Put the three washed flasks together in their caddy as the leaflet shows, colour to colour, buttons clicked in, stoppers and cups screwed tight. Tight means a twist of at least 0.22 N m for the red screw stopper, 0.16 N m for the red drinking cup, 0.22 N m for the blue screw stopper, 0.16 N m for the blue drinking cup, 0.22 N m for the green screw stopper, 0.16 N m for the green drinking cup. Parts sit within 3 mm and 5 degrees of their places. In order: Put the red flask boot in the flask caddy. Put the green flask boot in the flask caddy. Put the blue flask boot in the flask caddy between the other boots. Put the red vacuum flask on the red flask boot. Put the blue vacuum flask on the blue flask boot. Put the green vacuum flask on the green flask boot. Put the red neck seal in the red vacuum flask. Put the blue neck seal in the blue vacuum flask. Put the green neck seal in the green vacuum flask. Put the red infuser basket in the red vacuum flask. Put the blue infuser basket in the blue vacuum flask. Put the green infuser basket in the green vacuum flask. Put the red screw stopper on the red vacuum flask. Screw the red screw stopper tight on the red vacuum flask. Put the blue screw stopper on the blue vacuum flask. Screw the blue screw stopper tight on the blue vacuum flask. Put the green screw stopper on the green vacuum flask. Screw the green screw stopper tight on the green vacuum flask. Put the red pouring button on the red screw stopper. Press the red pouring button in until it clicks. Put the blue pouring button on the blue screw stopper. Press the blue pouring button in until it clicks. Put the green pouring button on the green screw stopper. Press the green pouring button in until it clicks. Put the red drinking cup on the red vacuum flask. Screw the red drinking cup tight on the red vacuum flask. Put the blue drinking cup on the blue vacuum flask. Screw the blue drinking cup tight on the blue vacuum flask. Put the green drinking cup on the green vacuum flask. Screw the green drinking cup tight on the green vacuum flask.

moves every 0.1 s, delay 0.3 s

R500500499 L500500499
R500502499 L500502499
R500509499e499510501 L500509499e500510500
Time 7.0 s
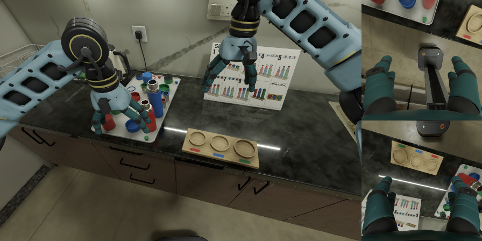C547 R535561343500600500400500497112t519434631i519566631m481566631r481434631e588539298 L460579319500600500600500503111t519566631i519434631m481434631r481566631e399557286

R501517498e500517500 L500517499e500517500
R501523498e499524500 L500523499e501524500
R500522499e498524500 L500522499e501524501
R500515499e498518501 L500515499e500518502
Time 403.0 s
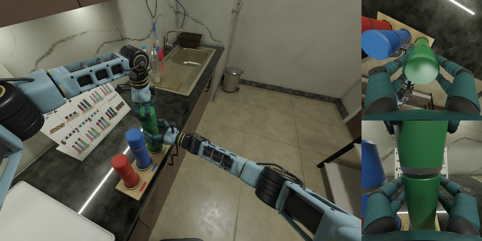C547 R467631357408500539539500592060t519462631i519538631m481538631r481462631e566603283 L466605358500600500532500595052t519534631i519465631m481466631r481533631e419548297

L499502499500570500500
L499502499500570500500e501501500
L499502499500569500500
L499502499500569500500
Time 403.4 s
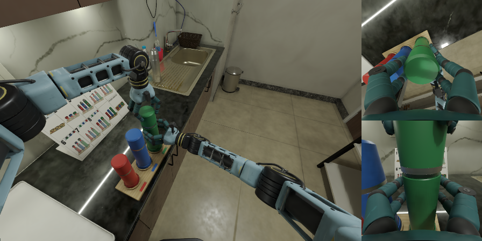C547 R467631357408500539539501592060t519462631i519538631m481538631r481462631e566603283 L466605358500600499588500547052t519534631i519465631m481466631r481533631e419549297

L499502499500570500500
L499502499500570500500
L499502499500570500500
L500502499500570500500
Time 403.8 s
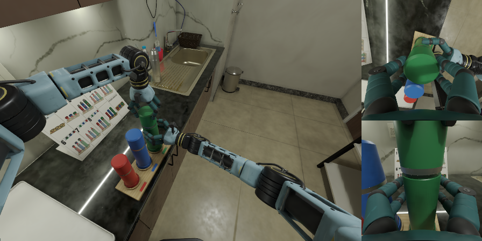C547 R467631358408500539539501592060t519462631i519538631m481538631r481462631e566603283 L466605358500600500588500453052t519534631i519465631m481466631r481533631e419549297

L500501499499570500500i501524495m501524494r501476494
L500501499499570500500i501524495m501524494r501477494
L500502499499568500500i501524495m501524494r501477494
L500501499500558500500i501524495m501524494r501477494
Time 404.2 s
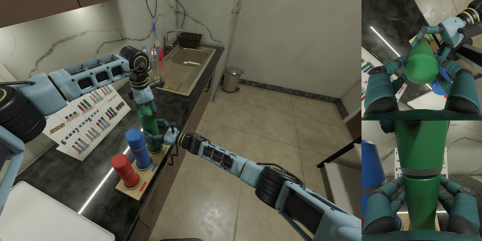C547 R467631357408500539539501592060t519462631i519538631m481538631r481462631e566603283 L466605358500600500521500402052t519534631i519465631m481466631r481533631e418549297

L500501499500544500500i501524495m501524494r501477494
L500501499500526500500i501524495m501524494r501477494
L500501499499512500500i501524495m501524494r501477494
Li501524495m501524494r501477494
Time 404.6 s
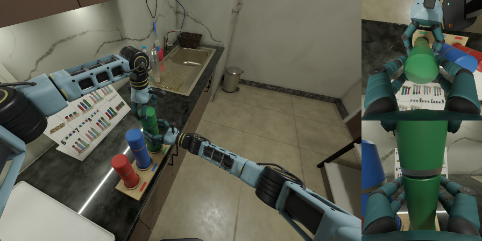C547 R467631357408500539539501592060t519462631i519538631m481538631r481462631e566603283 L466605358500600500456500410052t519534631i519465631m481466631r481533631e418550297

L500501498i501524495m501524494r501477494
Li501524495m501524494r501477494
Li501524495m501524494r501477494
Li501524495m501524494r501477494
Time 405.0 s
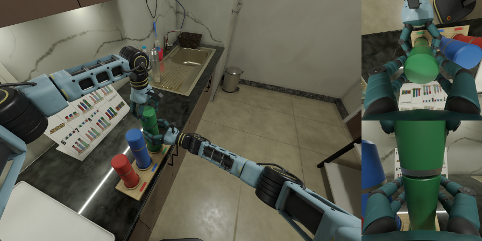C547 R467631357408500539539501592060t519462631i519538631m481538631r481462631e566603283 L466605358500600500451500413053t519534631i519465631m481466631r481533631e419550297

Li501524495m501524494r501477494
Lt500493499i501512498m501512498r501488498
L500500499t500501500i500501500m500501500r500501500
L500500499500487500500t500502500i500498500m500498500r500502500
L500499498500465500500t500504500i500496500m500496500r500504500e502497501
L500499498500445501500t500506500i500493500m500493500r500507500
L500499498500434501500t500506500i500493500m500493500r500507500
L500499499500431500500t499504500i500496500m500496500r500505500
L500499499500431500500t499501500i500499500r500502500
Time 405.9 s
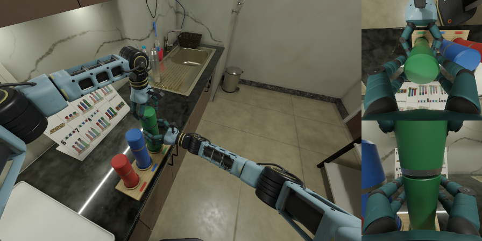C547 R467631357408500539539501592060t519462631i519538631m481538631r481462631e567603283 L466605358500600500474500403059t519537631i519462631m481463631r481536631e418549297

L500499499500431500500i500501500
L501499498500432500500
L501499498501432501500
L500499498501431501500
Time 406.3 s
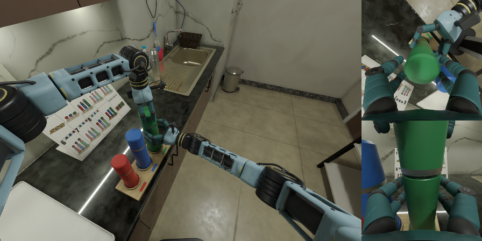C547 R467631357408500539539501592060t519462631i519538631m481538631r481462631e567603283 L466605358500600499556499417068t518542631i519457631m481458631r481542631e419549297

L500499499500431501500e503496500
L500500499500431500500
L501500499500431500500
L501499498500431500500
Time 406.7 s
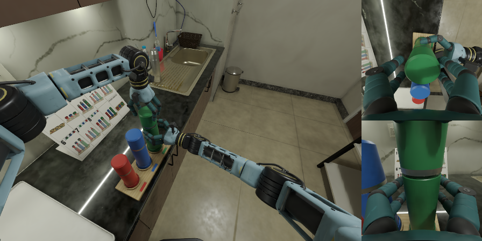C547 R467631357408500539539501592060t519462631i519538631m481538631r481462631e567603283 L466605358500600500599500489067t518542631i519458631m481458631r481542631e419548297

L500499498500432501500
L500499498500432501500
L500499499500431501500
L501500499500431500500
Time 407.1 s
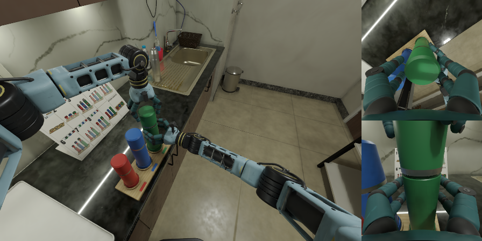C547 R467630357408500539539501592060t519462631i519538631m481538631r481462631e567603283 L466604358500600499565500576067t518542631i519458631m481458631r481542631e419547297

L501500499500431500500
L500500498500432501500
L500499498500432501500
L500499498500431501500
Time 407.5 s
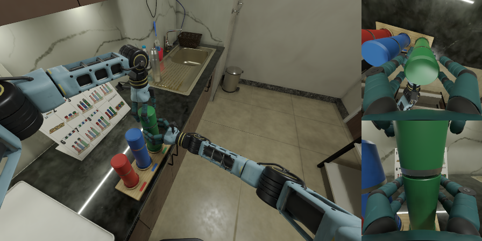C547 R467630357408500539539501592060t519462631i519538631m481538631r481462631e567603283 L466604358500600500485500599067t518542631i519458631m481458631r481542631e419547297

L501499499500431500500e503496501
L501499499500431500500
L501499499501432500500
L500500498500432501500
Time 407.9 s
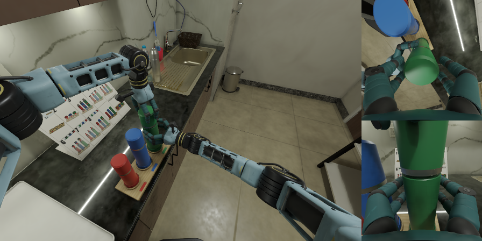C547 R467630357408500539539501592060t519462631i519538631m481538631r481462631e567602283 L465604358499600499421500562067t518542631i519458631m481458631r481542631e419546297

L500499498500438500500
L500499498500449500500
L500499499500465500500
L500500499500482500500
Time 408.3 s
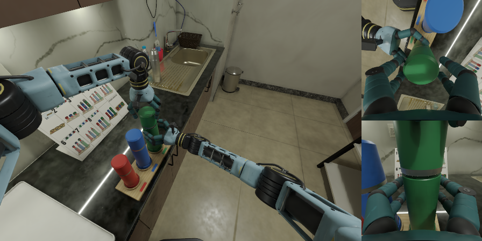C547 R467631357408500539539501592060t519462631i519538631m481538631r481462631e566603283 L466605358500600500404499472067t518542631i519458631m481458631r481542631e419545297

hold
hold
L501499498
hold
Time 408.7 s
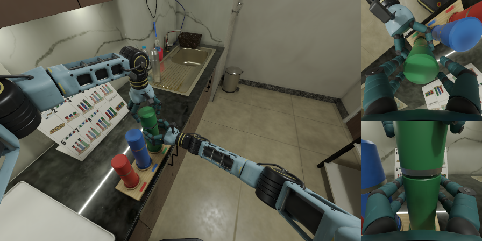C547 R467631357408500539539501592060t519462631i519538631m481538631r481462631e566603283 L466605358500600499417499444067t518542631i519458631m481458631r481542631e419545297

Lt500494500i500505500m500505500r500495500
hold
Lt500494500i500505500m500505500
Lt500495500i500505500m500505500r500495500
Lt500495500i500505500m500505500r500495500
Lt500500501i500500501m500505500r500495500
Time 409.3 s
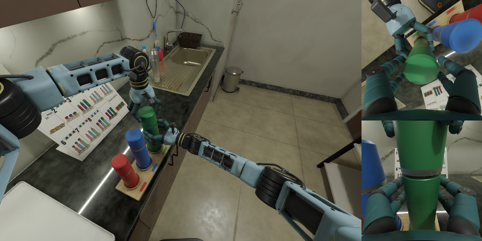C547 R467631357408500539539501592060t519462631i519538631m481538631r481462631e566603283 L466605358500600499417500444057t518536631i519462631m481463631r481537631e419545297

Lt500501500i500499500m500499500r500495500
Lt500496500i500506500m500505500
L500500499500513500500t500491499i500513499m500511499r500490499
L500500499500536500500t500488498i500518497m500518497r500484497
L500501498500556500500t500490498
L500501498500566500500m500516497
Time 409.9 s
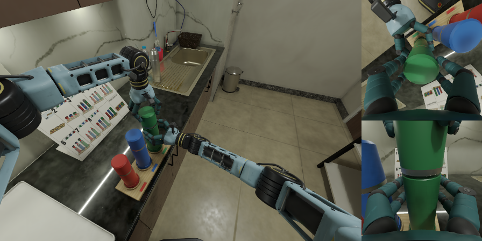C547 R467631357408500539539501592060t519462631i519538631m481538631r481462631e566603283 L466605358500600499415500447055t518534631i519463631m481464631r481534631e419545297

L500501498500569500500
L500500499500569500500
L500500499500569500500
L500500498500569500500
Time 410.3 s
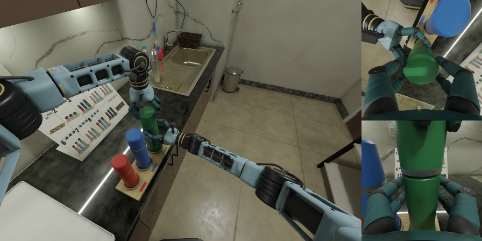C547 R467631357408500539539500592060t519462631i519538631m481538631r481462631e566603283 L466606358500600500400500509053t519534631i519464631m481465631r481533631e419546297

L500500498500569500500
L500500498500569500500
L500500498500569500500
L500501498500570500500e502501501
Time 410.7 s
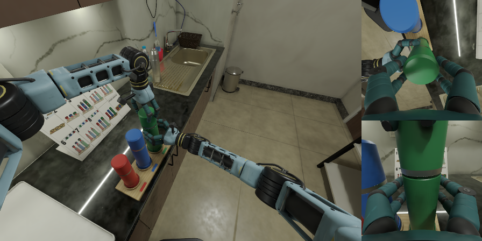C547 R467631357408500539539500592060t519462631i519538631m481538631r481462631e566603283 L466606358500600500443500582053t519534631i519464631m481465631r481533631e419548297

L500501498500570500500
L499500498500569500500
L499500499500569500500
L499500499500569500500
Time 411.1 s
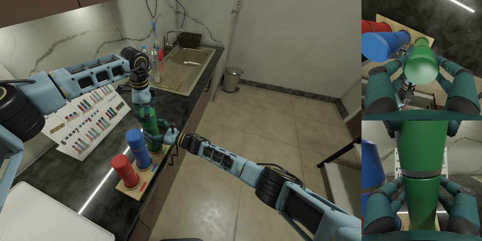C547 R467631357408500539539500592060t519462631i519538631m481538631r481462631e566603283 L466606358500600500526500597053t519534631i519465631m481465631r481533631e419548297

L499500499500569500500
Rt500524496i500462488m500462488 L499500498500569500500
L499500498500569500500
L500500499500569500500
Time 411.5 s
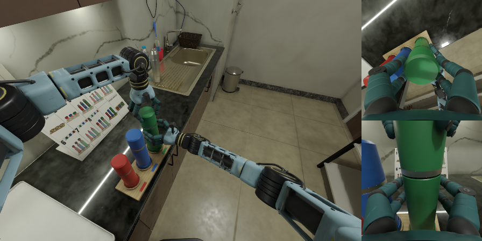C547 R467631357408500539539501592060t519462631i519538631m481538631r481462631e566603283 L466606358500600500590500543053t519534631i519465631m481465631r481533631e418549297

L500500499500569500500
L500500499500569500500
L500500499500569500500
L500500499500570500500
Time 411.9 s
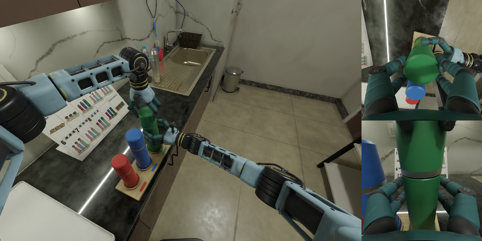C547 R467631357408500539539501592060t519462631i519538631m481538631r481462631e566603283 L466606358500600500591500459053t519534631i519465631m481466631r481533631e418550297

L500500499500570500500e502499500
L500500499500569500500
L500500499500562500500
L500500499500551500500
